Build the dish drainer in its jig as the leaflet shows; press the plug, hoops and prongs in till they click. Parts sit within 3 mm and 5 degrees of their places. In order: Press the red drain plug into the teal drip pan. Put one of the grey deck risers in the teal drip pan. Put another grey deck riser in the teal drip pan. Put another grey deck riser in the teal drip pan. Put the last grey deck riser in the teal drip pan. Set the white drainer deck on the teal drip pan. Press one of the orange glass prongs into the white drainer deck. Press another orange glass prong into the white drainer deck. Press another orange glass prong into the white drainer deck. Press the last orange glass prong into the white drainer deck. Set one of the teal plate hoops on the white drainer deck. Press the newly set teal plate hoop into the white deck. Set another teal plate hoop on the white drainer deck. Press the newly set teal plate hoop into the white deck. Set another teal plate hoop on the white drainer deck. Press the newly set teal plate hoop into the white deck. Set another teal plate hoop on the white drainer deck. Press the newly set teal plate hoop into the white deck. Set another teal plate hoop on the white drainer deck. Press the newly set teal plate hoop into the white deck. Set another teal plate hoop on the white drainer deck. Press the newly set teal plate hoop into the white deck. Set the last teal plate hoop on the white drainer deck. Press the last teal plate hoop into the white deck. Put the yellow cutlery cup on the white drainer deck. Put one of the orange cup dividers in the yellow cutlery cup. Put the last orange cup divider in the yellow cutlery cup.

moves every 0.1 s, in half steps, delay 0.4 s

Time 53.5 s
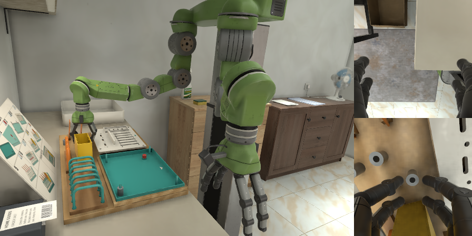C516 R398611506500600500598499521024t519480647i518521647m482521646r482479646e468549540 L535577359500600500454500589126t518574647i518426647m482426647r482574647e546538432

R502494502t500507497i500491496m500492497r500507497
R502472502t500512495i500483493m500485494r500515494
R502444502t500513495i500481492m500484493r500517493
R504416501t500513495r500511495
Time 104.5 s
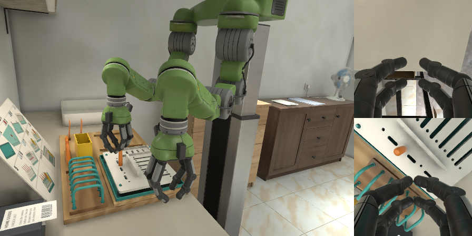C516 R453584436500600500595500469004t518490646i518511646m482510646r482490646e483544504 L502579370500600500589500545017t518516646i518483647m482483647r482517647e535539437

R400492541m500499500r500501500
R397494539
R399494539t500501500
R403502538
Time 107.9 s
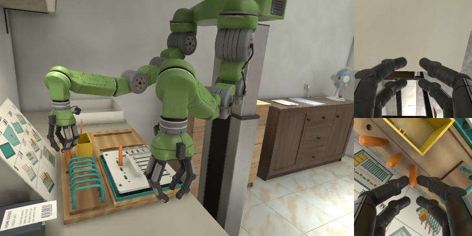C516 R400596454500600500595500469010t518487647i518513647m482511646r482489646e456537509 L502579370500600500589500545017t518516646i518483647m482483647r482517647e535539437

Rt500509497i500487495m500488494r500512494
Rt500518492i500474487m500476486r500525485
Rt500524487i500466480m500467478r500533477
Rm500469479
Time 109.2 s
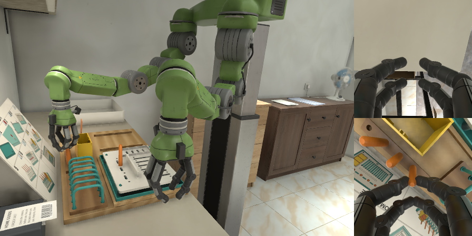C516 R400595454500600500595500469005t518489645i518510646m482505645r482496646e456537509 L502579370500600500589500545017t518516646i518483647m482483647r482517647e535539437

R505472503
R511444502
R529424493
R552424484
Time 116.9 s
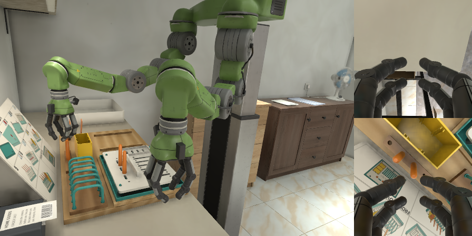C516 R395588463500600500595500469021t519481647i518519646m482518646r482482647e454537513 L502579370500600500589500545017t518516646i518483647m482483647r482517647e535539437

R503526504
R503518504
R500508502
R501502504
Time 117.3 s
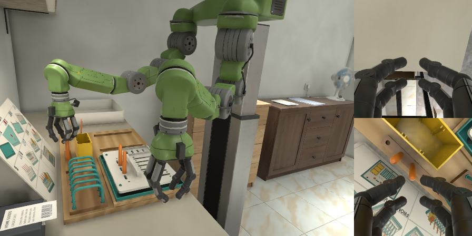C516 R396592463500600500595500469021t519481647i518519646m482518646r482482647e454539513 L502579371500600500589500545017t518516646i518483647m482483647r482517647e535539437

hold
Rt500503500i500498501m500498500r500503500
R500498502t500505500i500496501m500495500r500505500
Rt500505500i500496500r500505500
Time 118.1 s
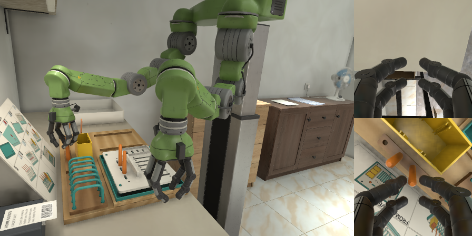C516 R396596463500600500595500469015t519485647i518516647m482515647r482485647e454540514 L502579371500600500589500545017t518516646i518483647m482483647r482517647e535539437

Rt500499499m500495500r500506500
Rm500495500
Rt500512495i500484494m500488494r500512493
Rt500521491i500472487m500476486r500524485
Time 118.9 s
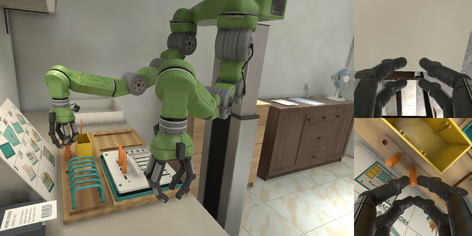C516 R396596463500600500595500469006t519490646i518512646m482506646r482495646e454540513 L502579370500600500589500545017t518516646i518483647m482483647r482517647e535539437

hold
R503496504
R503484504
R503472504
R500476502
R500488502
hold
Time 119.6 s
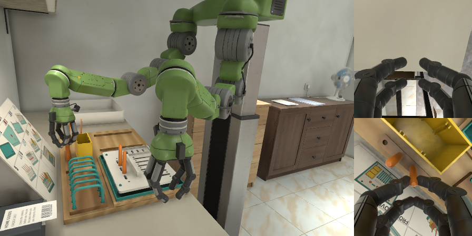C516 R396595463500600500595500469005t519491646i518512646m482505645r482496646e455540514 L502579370500600500589500545017t518516646i518483647m482483647r482517647e535539437

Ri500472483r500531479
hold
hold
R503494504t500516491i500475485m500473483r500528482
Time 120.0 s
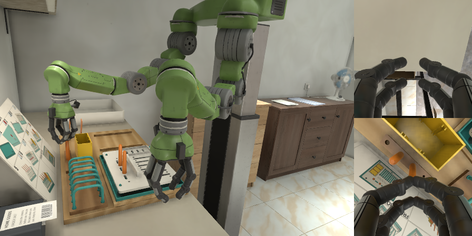C516 R396592463500600500595500469000t519496644i518505644m482505645r482496646e454539513 L502579370500600500589500545017t518516646i518483647m482483647r482517647e535539437

R501490504t500505497i500489494m500488492r500512492
Rt500491501i500507501m500506499r500493499
R501494504t500487502i500513502m500513501r500486501
R503498504
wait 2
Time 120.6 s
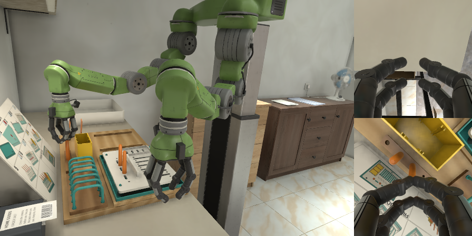C516 R396591463500600500595500469000t519495644i518505644m482506645r482495646e454539513 L502579371500600500589500545017t518516646i518483647m482483647r482517647e535539437

hold
Rt500499500
hold
R501508504
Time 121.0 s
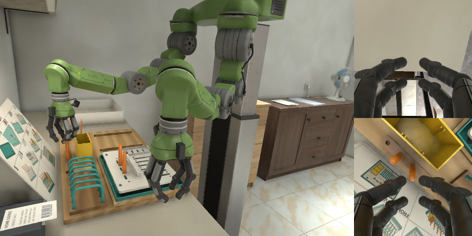C516 R396591463500600500595500469018t519483646i518517646m482517646r482483646e454539513 L502579371500600500589500545017t518516646i518483647m482483647r482517647e535539437

R501518504
R501522504
R500520502t500502500i500499500m500498500r500502500
R500514502t500504500i500496500m500496500r500505500
R503508504t500504500m500496500
R501502504t500504500i500496500m500496500r500505500
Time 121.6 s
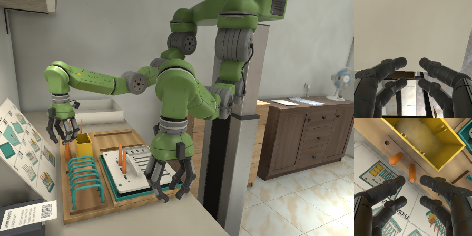C516 R396592463500600500595500469020t519481646i518518646m482518646r482482646e454539513 L502579371500600500589500545017t518516646i518483647m482483647r482517647e535539437

Rt500504500i500496500m500496500r500505500
Rt500504500i500496500m500496500r500505500
Rt500502500i500499500m500496500r500505500
Rt500499500i500501500m500495500r500505500
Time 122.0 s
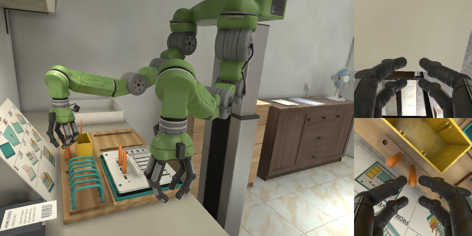C516 R396596463500600500595500469014t519485646i518515646m482515646r482485647e454540513 L502579370500600500589500545017t518516646i518483647m482483647r482517647e535539437

Rr500505500
Rm500495500
Rt500502499i500498499m500499499r500502499
Rt500507498i500491497m500492496r500509496
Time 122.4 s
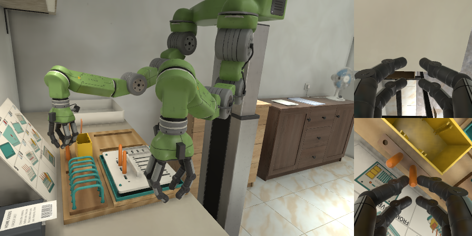C516 R395596463500600500595500469010t519488647i518514647m482510646r482491647e454540514 L502579371500600500589500545017t518516646i518483647m482483647r482517647e535539437

Rt500512495i500484493m500485492r500516491
R503496504t500514494i500480491m500481490r500519489
R503482504r500518490
R501470504
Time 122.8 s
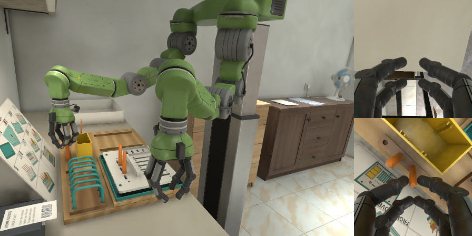C516 R395596463500600500595500469010t519487646i518514646m482508647r482494647e454540514 L502579370500600500589500545017t518516646i518483647m482483647r482517647e535539437

R500476502
hold
hold
hold
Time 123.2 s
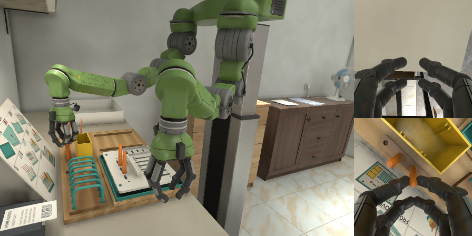C516 R396593463500600500595500469006t519489646i518512646m482507646r482496646e454540514 L502579370500600500589500545017t518516646i518483647m482483647r482517647e535539437

R501468504
R503436504
R511406502500502500500
R525396502500506498500
R555412500500516498500
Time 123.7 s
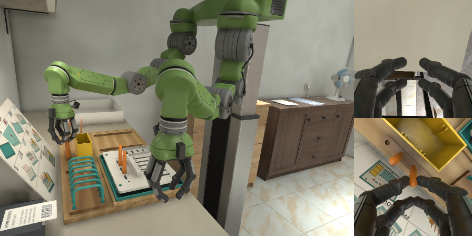C516 R396592463500600500595500469006t519489646i518512646m482507646r482496646e454539513 L502579370500600500589500545017t518516646i518483647m482483647r482517647e535539437

R587446500500528500500
R611484498502534500500
R619510496502536498500
R620526498502536498500
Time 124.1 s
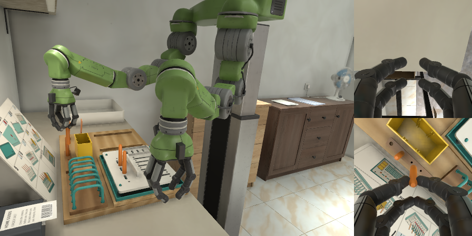C516 R399573463500600499594500466006t519489646i518512646m482507646r482496646e456533513 L502579371500600500589500545017t518516646i518483647m482483647r482517647e535539437

R616530499502536498500
R611536498502534498500
R601542498502530498500
R567548500500520498500
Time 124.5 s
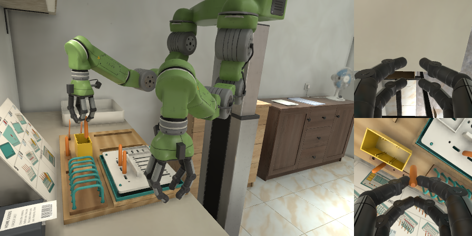C516 R418570462499600499585501447006t519489646i518512646m482507646r482496646e467536516 L502579370500600500589500545017t518516646i518483647m482483647r482517647e535539437

R531548501
R509532502500502498500
hold
hold
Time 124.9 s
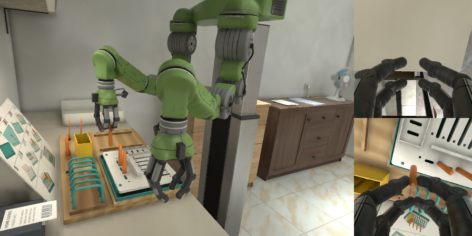C516 R440577462498600500570501429006t519489646i518512646m482507646r482496646e481543521 L502579371500600500589500545017t518516646i518483647m482483647r482517647e535539437

hold
R501508504
R498520502502500500500
R498524502
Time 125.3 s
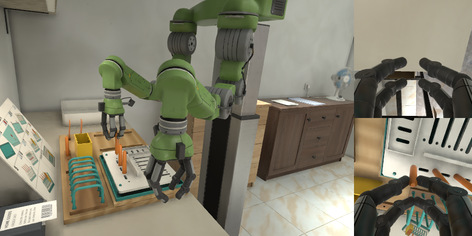C516 R444584462499600500567500426006t519489646i518512646m482507646r482496646e483549523 L502579370500600500589500545017t518516646i518483647m482483647r482517647e535539437

R500520502e502508500
R501510504e502504502
R503502504498500502500e502502500
Re502502500
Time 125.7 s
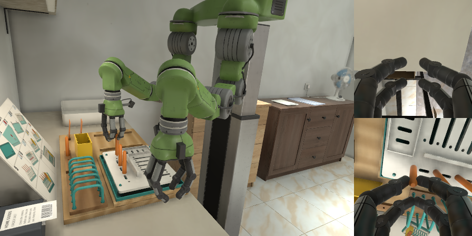C516 R444586462499600500567501426006t519489646i518512646m482507646r482496646e483550522 L502579371500600500589500545017t518516646i518483647m482483647r482517647e535539437

hold
hold
hold
hold
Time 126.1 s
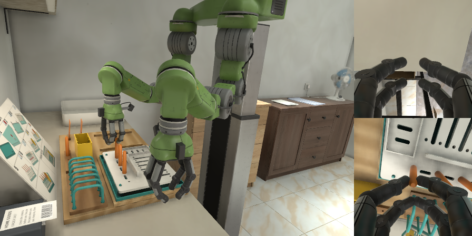C516 R444589462499600501567501426006t519489646i518512646m482507646r482496646e484552523 L502579371500600500589500545017t518516646i518483647m482483647r482517647e535539437

Rt500519490i500473486m500474484r500526484
R500500502t500522488i500468482m500469480r500531479
Rt500523487i500468481m500469480e498490498
R501500504
R501506504m500469480
R501514504
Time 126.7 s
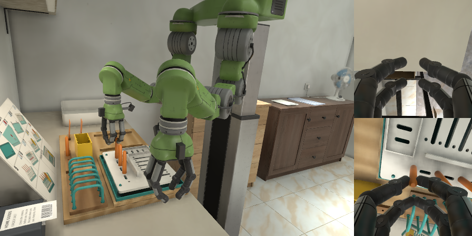C516 R444589462499600501567501426005t519490646i518511645m482506645r482496645e484552523 L502579371500600500589500545017t518516646i518483647m482483647r482517647e535539437

R500518502
R503522504
R501522504
R501518506
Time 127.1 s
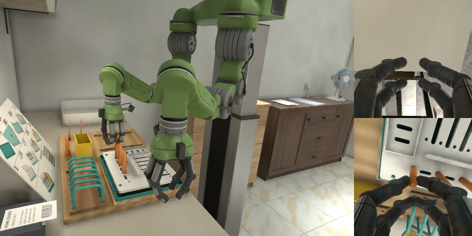C516 R444590462498600500567501426005t519490645i518511645m482506645r482496645e484552523 L502579371500600500589500545017t518516646i518483647m482483647r482517647e535539437

R501504506
R501492506
R503490504
Re502484502
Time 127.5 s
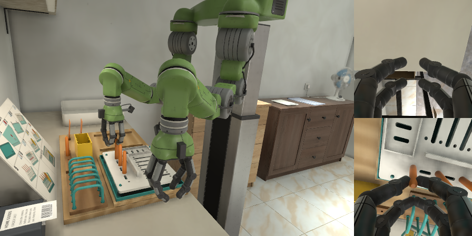C516 R444590461499600500567501426005t519490645i518511645m482506645r482496645e484552523 L502579371500600500589500545017t518516646i518483647m482483647r482517647e535539437

R503494504
hold
hold
hold
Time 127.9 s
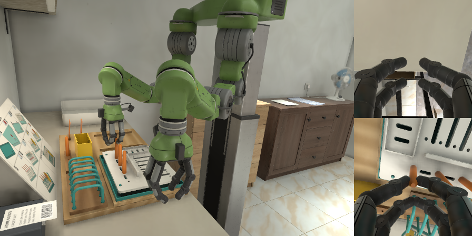C516 R444589462499600501567501426005t519490645i518512645m482506645r482496645e484551523 L502579370500600500589500545017t518516646i518483647m482483647r482517647e535539437

R500502502t500518491i500473486m500474485r500526484
R500504502t500507497i500489496m500489495r500511495
Rt500499500i500501500m500501500r500499500
hold
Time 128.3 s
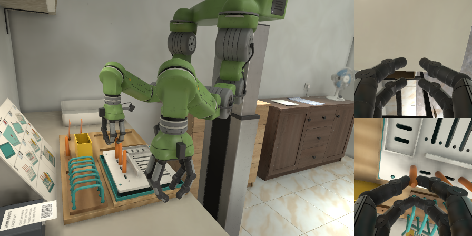C516 R444589462498600500567501426005t519490645i518511645m482506645r482496645e484551523 L502579371500600500589500545017t518516646i518483647m482483647r482517647e535539437

R501500504t500499500i500502500m500501500r500499500
Rt500498500i500502500m500501500r500499500
Rt500495500i500505500m500506500r500494500
R500494502t500494500i500506500m500508500r500489500
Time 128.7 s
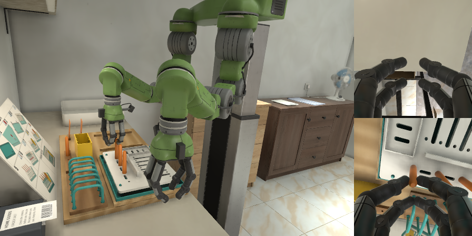C516 R444590462499600500567501426009t519488646i518514646m482508646r482494646e484551523 L502579371500600500589500545017t518516646i518483647m482483647r482517647e535539437

R500470502i500504500m500508500
R497444505t500499501i500501501m500505501r500493501
R471438509m500503501
R438450517r500498500
R409474523
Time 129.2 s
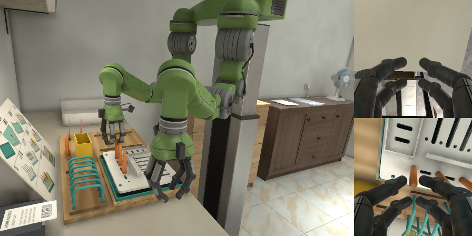C516 R444590462499600500567501426018t519483646i518518646m482513646r482489646e484551523 L502579370500600500589500545017t518516646i518483647m482483647r482517647e535539437

R393496526500500498500t500499500r500499500
R387508527
R387508529
R387508529
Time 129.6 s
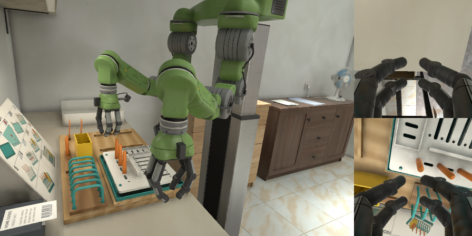C516 R438579463498600500567501426020t519482647i518519647m482518647r482483647e480543522 L502579371500600500589500545017t518516646i518483647m482483647r482517647e535539437

R389508528
R393514526
R405522524
R438536515
